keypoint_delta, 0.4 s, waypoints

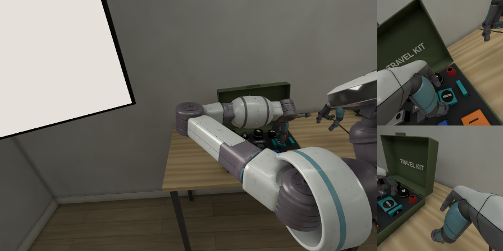R 670 673 988, -42 90 -10, -27 -1 96, 40, tips 22 16 153, 21 99 155, 9 54 93. L 409 692 946, 4 100 0, -3 0 -100, 33, tips 21 -21 153, 22 -94 154, 9 -54 92. Base. Camera 1601, -7 51 86, 99 14 0

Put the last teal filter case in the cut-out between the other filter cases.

R500502500498499503500500494t500500500i500501500m500500499 L477527499532497495532497504t500503500i499497500m500500501 B500500500
